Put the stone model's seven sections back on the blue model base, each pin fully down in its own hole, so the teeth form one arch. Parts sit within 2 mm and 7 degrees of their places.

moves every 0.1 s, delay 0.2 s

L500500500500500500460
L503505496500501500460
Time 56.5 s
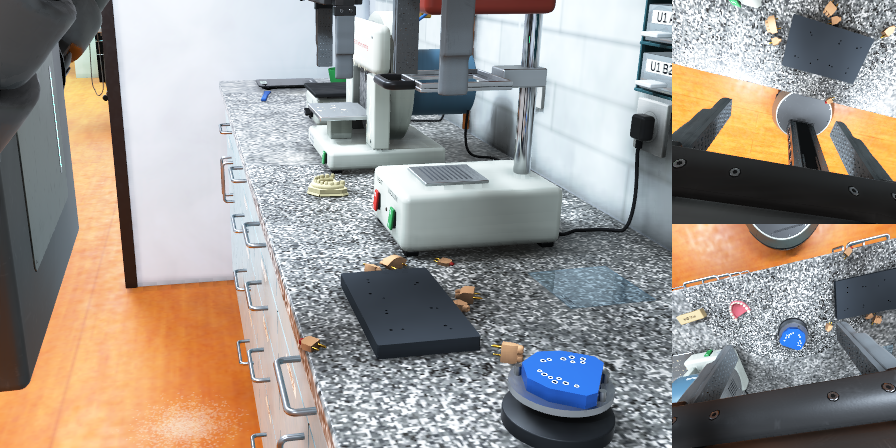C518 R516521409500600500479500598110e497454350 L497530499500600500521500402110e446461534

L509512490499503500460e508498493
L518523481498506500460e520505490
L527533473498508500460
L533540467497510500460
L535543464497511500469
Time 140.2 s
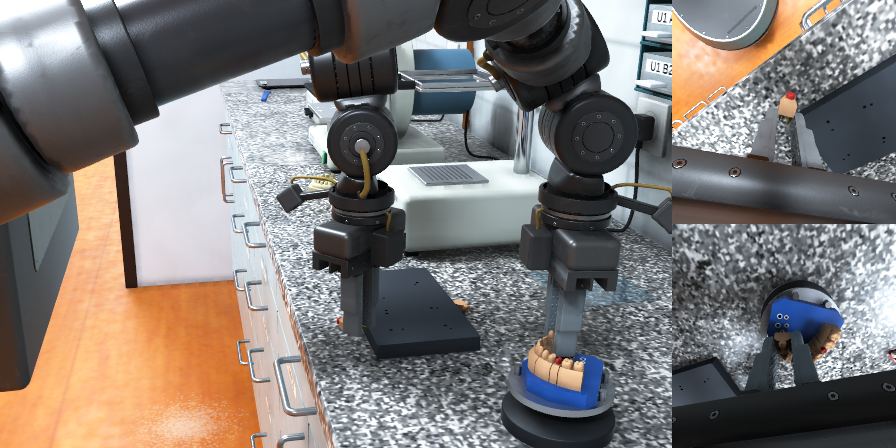C518 R553587422498600500507501400017e518493374 L506594446499600500560500580016e494501502

hold
hold
hold
R499501500
R499502500
R499504500e503507498
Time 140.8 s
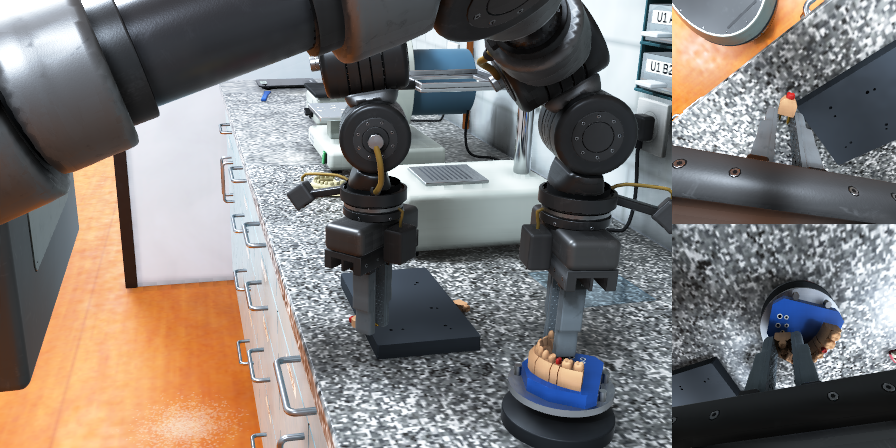C518 R553587422498600500507501400017e518493374 L508593444500600500560500580016e494500499

R499506500e504510498
R499506500e503508499
R500504500
hold
R499504500500500500515 L500500500500498500500
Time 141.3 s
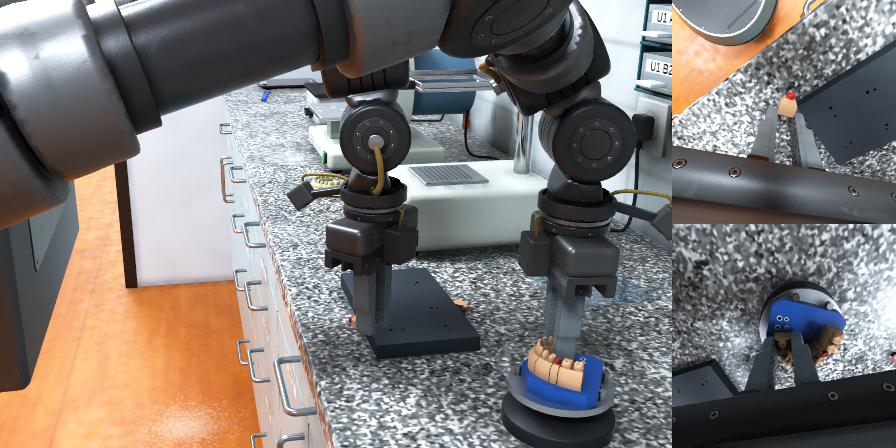C518 R553589422498600501507501400017e520496373 L508593444500600500560500580016e494500499

R499504500500500500507 L502498497498492500500
L504496494494483500500
L506493490490470500500e496504518
R500499500 L508490488486459501500
L509488485484453504500
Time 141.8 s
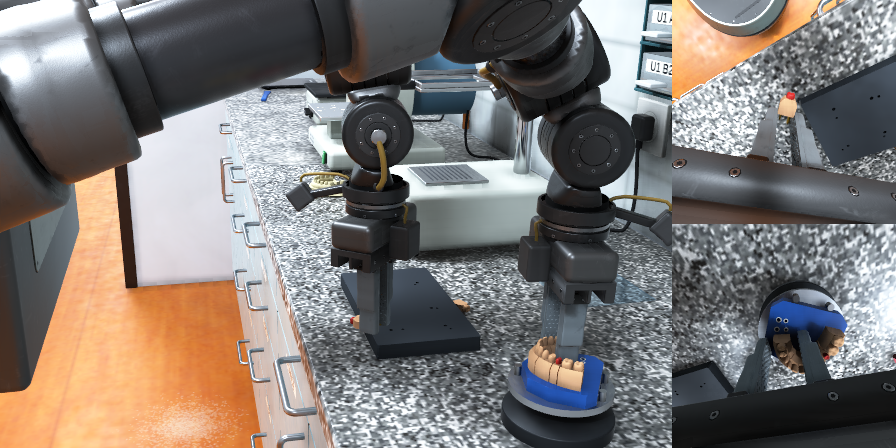C518 R553590421498600500507501400024e520496373 L509592443501600495546504589016e494501501

R500498500 L509488484482452506500
R500494500 L510488484482453509500
R500488500 L510487485481453511500
R498480500501497500500 L509487485481454514500e493519520
R495474499503492500505 L509487485481456516500e493518519
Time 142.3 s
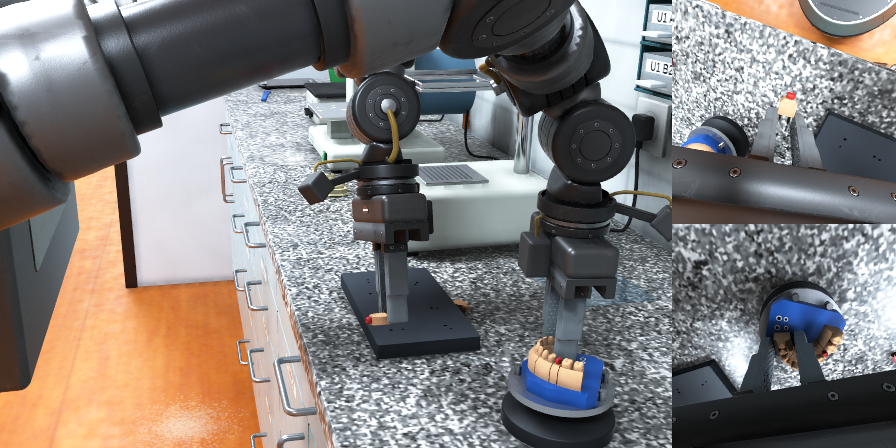C518 R553588421498600501507501400024e520495373 L514586435506595469465531588016e491508513

R488474496509481500500 L509487484480457519500
R481477494515469500500 L509487484479458521500
R476481492520460497500 L510487484479460524500
R473483492523456494500 L510487485479462525500
R471483492524455491500 L508489488482469522500
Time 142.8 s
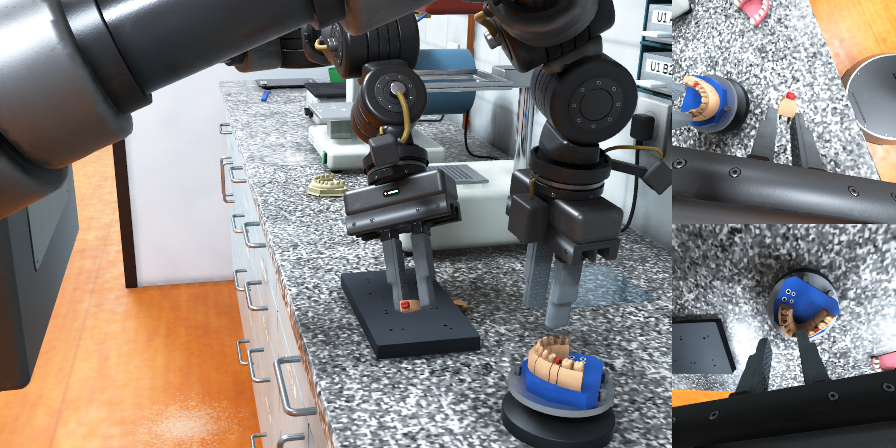C518 R547577420497599515538515409029e519487361 L518579427511582444408529524016e488519522

R471483492524456488500 L505491492487477517500
R471482492525457484500e491504439 L503494495492487510500
R472482492525459482500
R473484493524463480500
R475487495523468480500 L500500500500500500500
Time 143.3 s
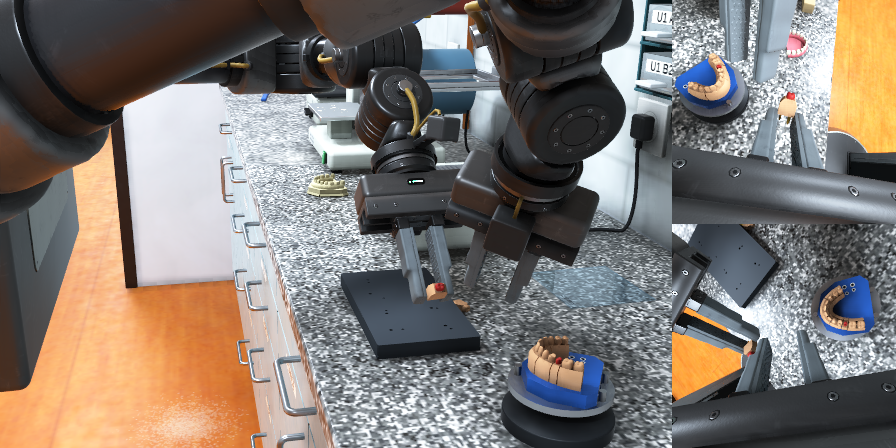C518 R533568416492586550593525473029e517485328 L522575423515571431402500479016e485529526

R480493499518477484500
R488500503511486490500
R494503505
R498502504502498499500
hold
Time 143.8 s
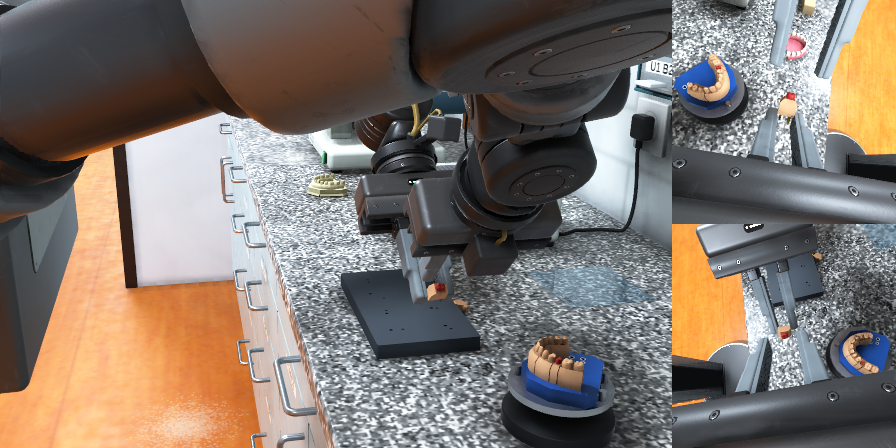C518 R523564415488571569598499519029e514492310 L522575422515571431402500479016e485529527

hold
hold
hold
R500503503499500501493
R499507506
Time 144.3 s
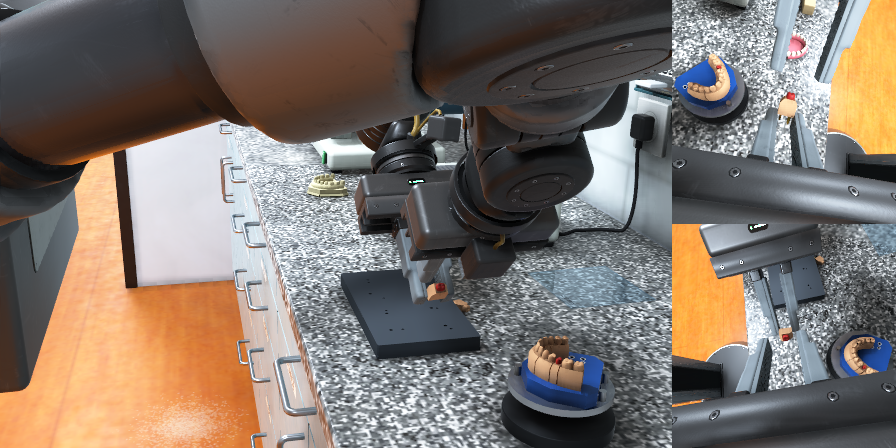C518 R523564416487570570598498519029e514493309 L522575423515571431402500479016e485529527

R499511510
R498513512500501500500
R498512511
R498509509e505502511
R499505505
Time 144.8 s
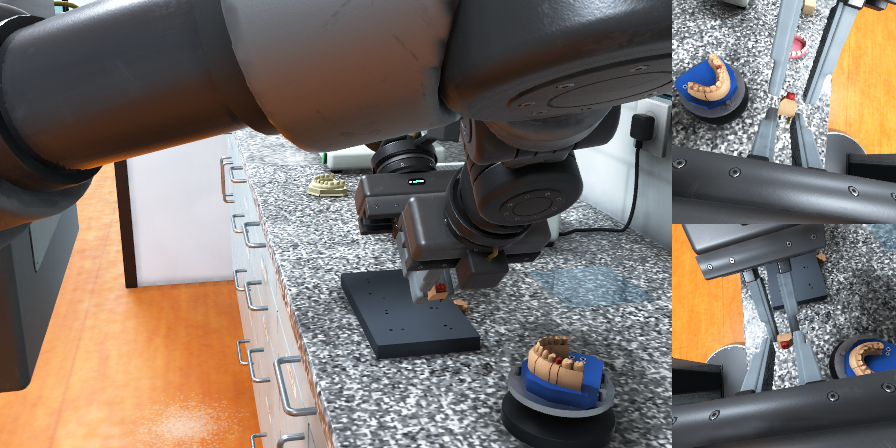C518 R522569420487571569598500519022e516495313 L522575423515571431402500479016e485529526

R500502502
hold
hold
R499499500500500500478
hold
hold
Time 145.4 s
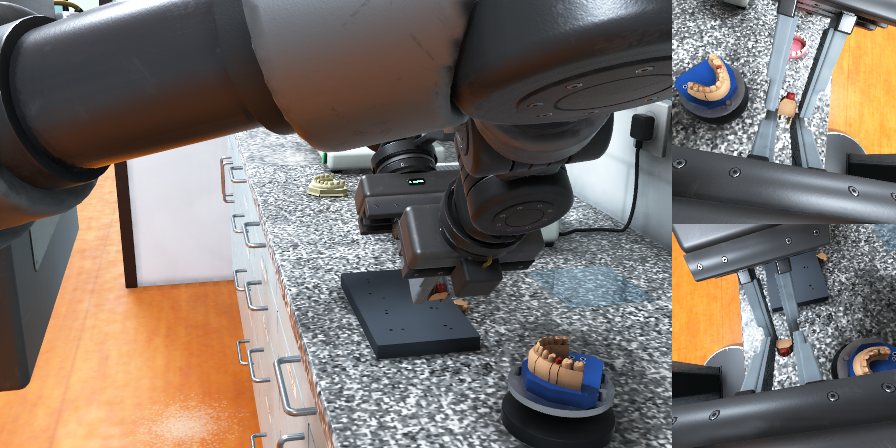C518 R522571422487571569598499519022e518496316 L522575423515571431402500479016e485529526

R500500500
L500500500500500500515
L500500500500500500508
hold
hold
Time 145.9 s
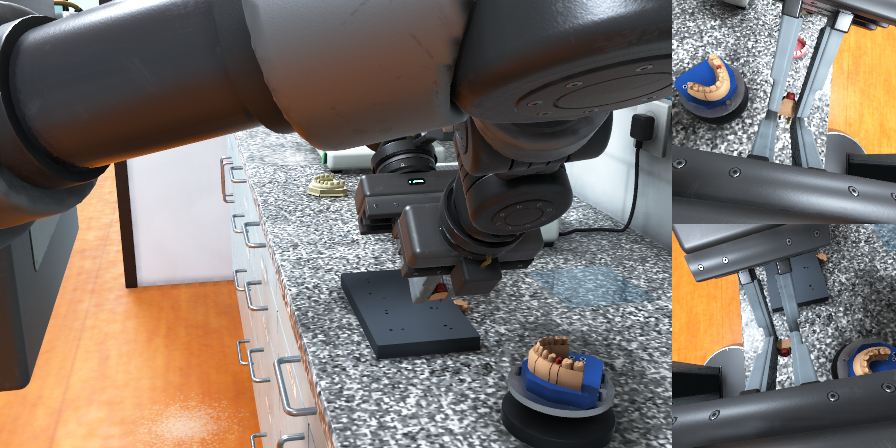C518 R522571422487571569598499519016e518496316 L522575423515571431402500479020e485529527

L500500500500500500536
L499502502
L499504503
L499505505
L499505506
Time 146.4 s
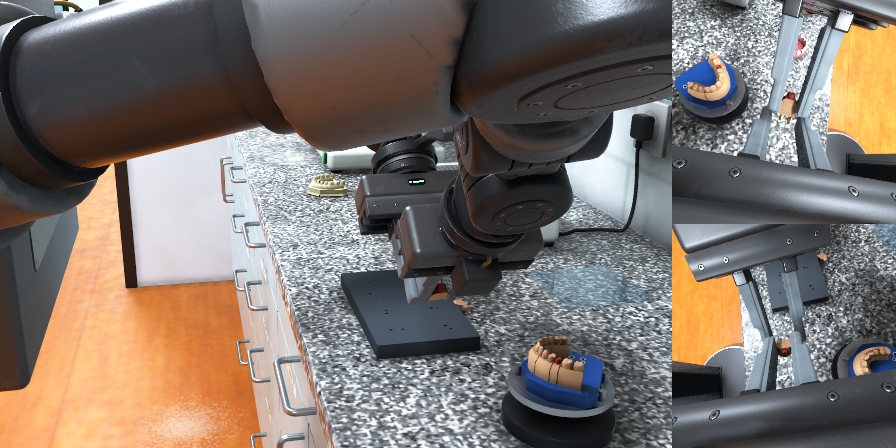C518 R522571422487571569598499519016e518496316 L522575423515571431402500479033e485529527

L499504505
hold
hold
L500500500
hold
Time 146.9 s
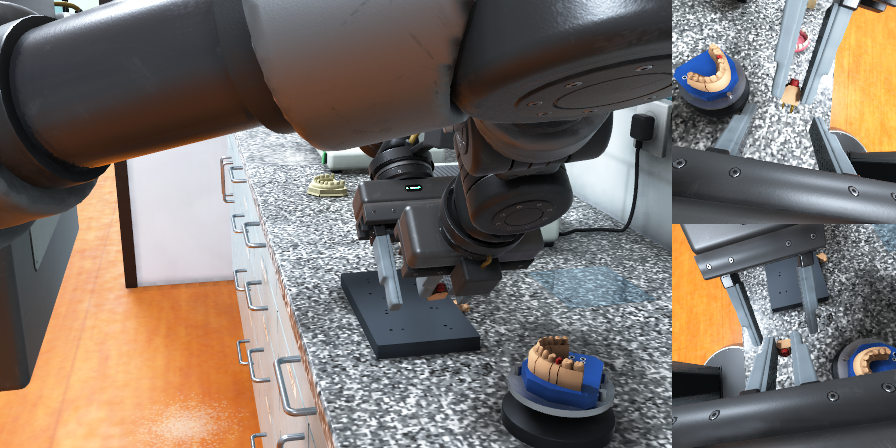C518 R522571422487571569598499519016e518496316 L521577425515571431402500479060e484531529

hold
R502497497499501501500 L499496504
R505494494496504504500 L499492511501499501467e496490507
R512495494491513510500 L503493523504494506500e495482509
R519499496485522517500 L508498535508488513500
R525503500480531521500 L517509548514479520500
R529506502477537522500 L524519557519471524500
